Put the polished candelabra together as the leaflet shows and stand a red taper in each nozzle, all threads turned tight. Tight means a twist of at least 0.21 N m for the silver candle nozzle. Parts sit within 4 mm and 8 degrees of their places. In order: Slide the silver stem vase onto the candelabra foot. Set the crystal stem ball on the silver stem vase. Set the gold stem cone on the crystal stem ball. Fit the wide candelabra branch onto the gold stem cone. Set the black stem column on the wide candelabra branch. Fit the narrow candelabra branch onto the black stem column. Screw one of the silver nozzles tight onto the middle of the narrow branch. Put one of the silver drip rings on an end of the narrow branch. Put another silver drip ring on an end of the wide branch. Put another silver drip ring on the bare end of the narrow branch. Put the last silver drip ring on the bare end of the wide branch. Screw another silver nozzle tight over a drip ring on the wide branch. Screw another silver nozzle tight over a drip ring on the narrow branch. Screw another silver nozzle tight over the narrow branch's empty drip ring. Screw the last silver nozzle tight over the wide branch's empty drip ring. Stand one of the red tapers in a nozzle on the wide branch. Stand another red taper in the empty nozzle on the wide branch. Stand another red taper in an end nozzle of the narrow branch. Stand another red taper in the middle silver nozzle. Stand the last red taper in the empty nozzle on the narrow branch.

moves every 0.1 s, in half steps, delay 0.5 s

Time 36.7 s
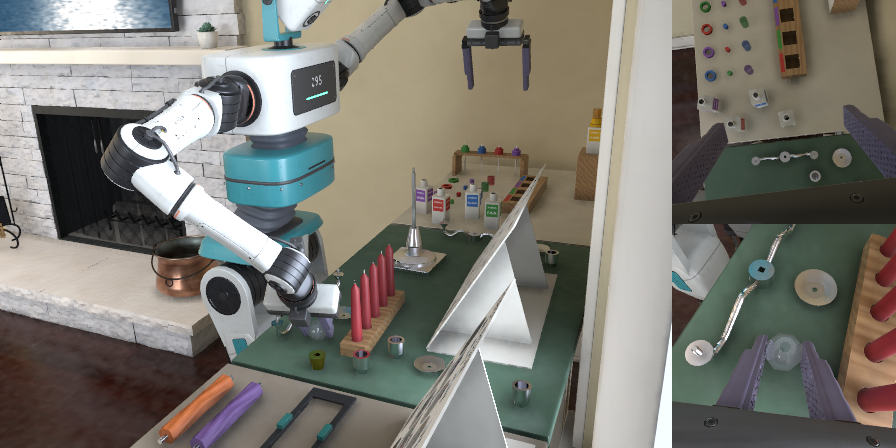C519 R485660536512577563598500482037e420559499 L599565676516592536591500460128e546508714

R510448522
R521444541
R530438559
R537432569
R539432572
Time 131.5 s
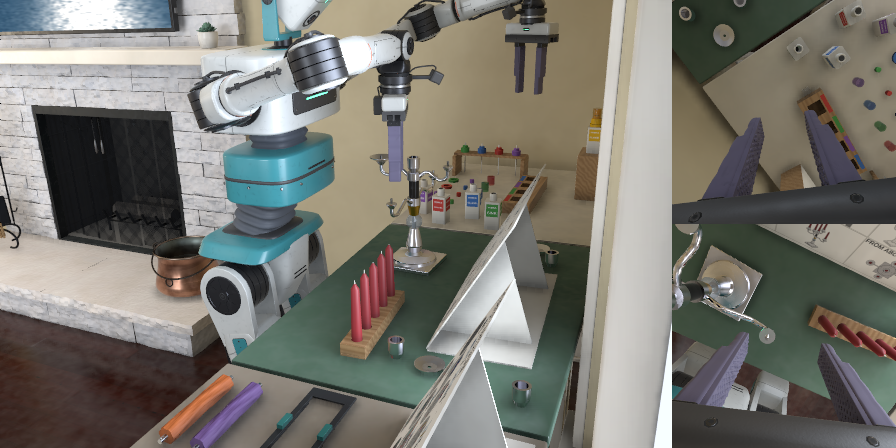C519 R528597588500600501490501401077e492529524 L622571686500600500434500575046e555525715

R511550402497474499500
R510550405497474499500
R509554407500474500500
R510558409500474500500
R508562410499474498500
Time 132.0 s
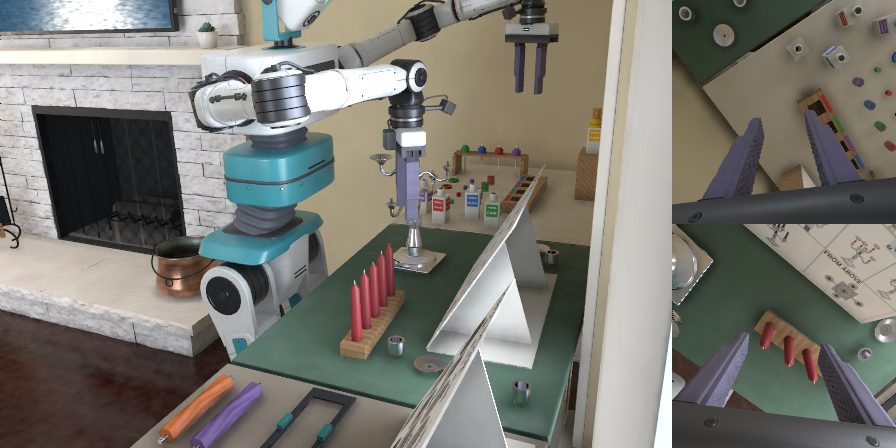C519 R532609560499600501515501401077e478540509 L622571686500600500434500575046e555525715

R509562412499474498500
R508566414498474501500
R507570417498476501500
R506574424499484498500
R505574431499492498500
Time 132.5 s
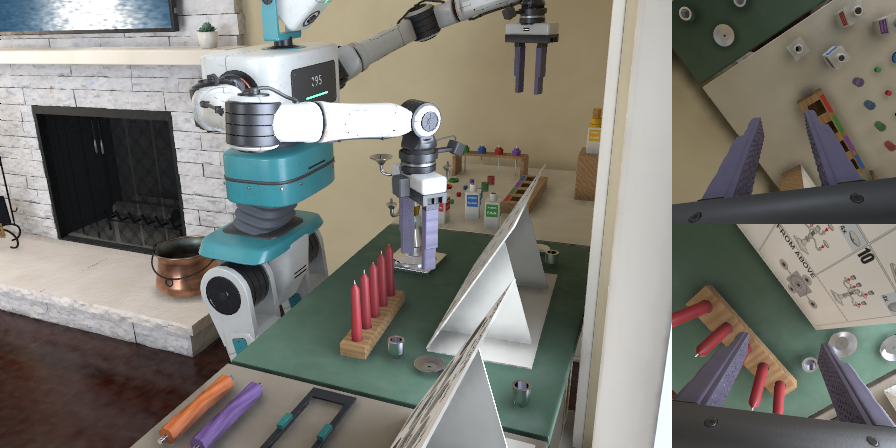C519 R534625533499600501539501408077e467548503 L622571686500600500434500575046e555525715

R503562450
R501548473
R502526490
hold
R500500500
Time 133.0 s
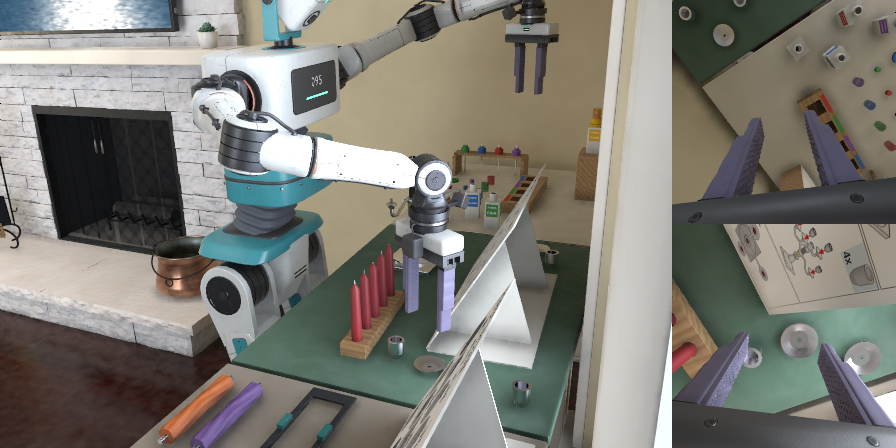C519 R536644510499600501556501417077e464557502 L622571686500600500434500575046e555525715

hold
R500502500
R501518502
R499536503e509508505
R499540503
